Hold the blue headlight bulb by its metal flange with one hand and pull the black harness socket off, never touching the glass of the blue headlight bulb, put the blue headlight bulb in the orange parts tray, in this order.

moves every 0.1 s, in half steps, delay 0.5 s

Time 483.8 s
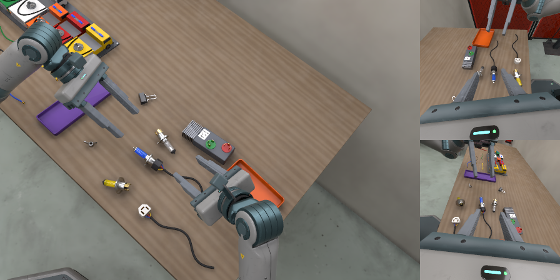C561 R505709344451561562574491567057e539727238 L470710370564570469458499409066e362719383

R477540513493488498500 L509534489
R487522506 L504518493
hold
hold
R498498499
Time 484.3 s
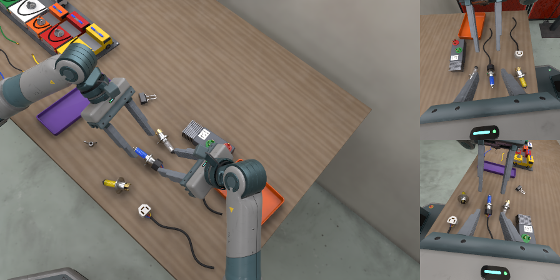C561 R494725354441569541556499583057e534728256 L478724364551581469449500414066e374719381

hold
hold
hold
R498496499 L496496499
R497494497
hold
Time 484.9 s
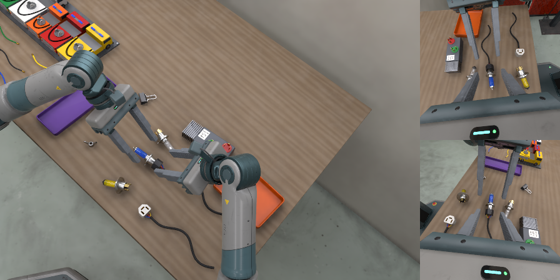C561 R492729355440571537552500585057e532729260 L479727363549582470447500415066e376720380

hold
R498498499
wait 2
R491510505500500500495 L501510498501500502495
R486520508499500498490 L505522495501500502490
R479534512 L509538493
R477540513499502498497 L509544493500502500496
R476542511 L509544493
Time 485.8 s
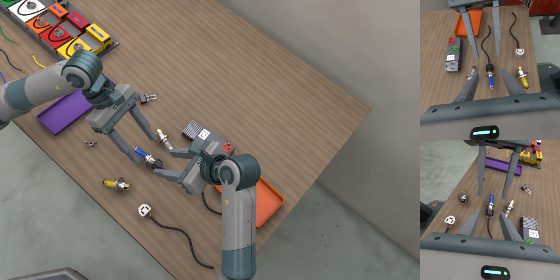C561 R492729355440571537553500585057e532728259 L479727363549582470448500415066e375720380

R480538510 L507540494
R480538503 L505532495
R480538502 L503524497
R496498501500500500500 L494488502
hold
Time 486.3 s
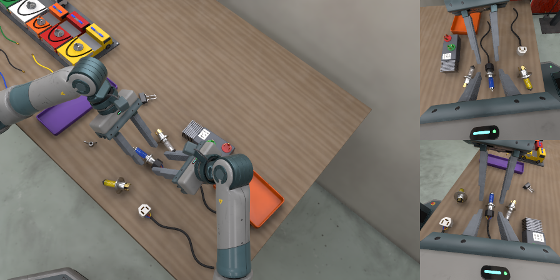C561 R489734357440571537553500585044e530731260 L480733362548582469447500415052e376722379

L493478504
R494498502
R496498501 L501496502
R496500501500500500500e506494498 L500498500
Re511486495
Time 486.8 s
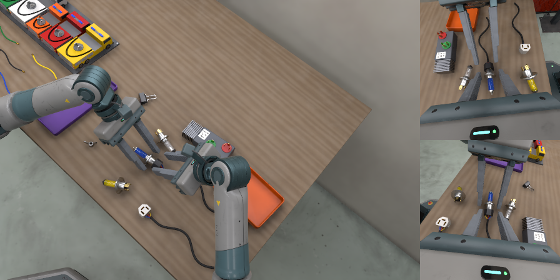C561 R490736357442571539554499584044e530732259 L481738361548582469447500415052e375725377

R498498501e516480491
R499496498e516480491
R501496496e509488495 L499498496
R501498496
hold
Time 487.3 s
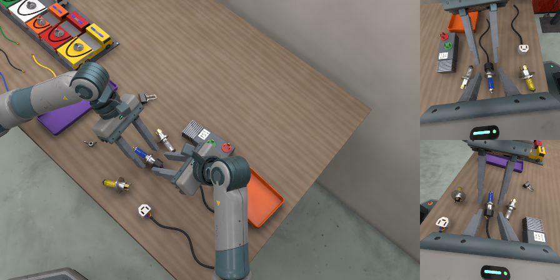C561 R489736358441571538554499584044e530732259 L481736361548582469447500415052e375724378

L496498501
hold
L496498499
Re496494501 L498500499e499496496
Re495488497 Le496492495
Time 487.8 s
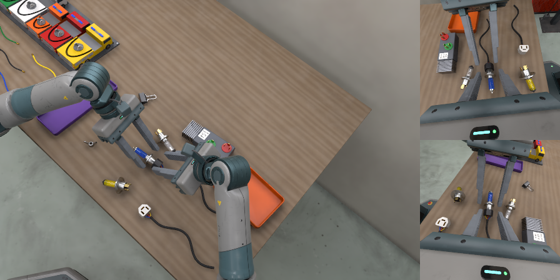C561 R490735358442571539554498584044e532729258 L481736361548582469447500415052e375723378

R498500499e492484494 Le493486491
Re492482492 Le493484490
Re489480491 Le490482488
Re489476491 Le490478488
Re489472489 Le490474488
Re489470489 Le490474486
